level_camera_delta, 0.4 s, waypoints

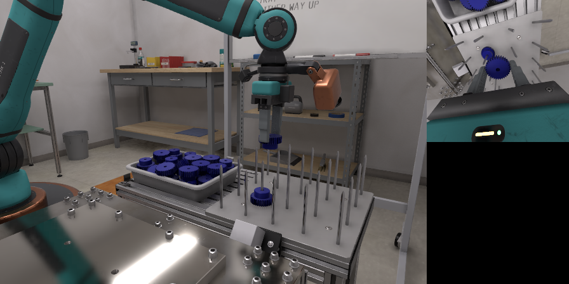R 129 150 645, -2 100 -3, 58 3 81, 50. Camera 300, 0 25 97, 100 1 0

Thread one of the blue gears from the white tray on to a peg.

R647503495502500499492
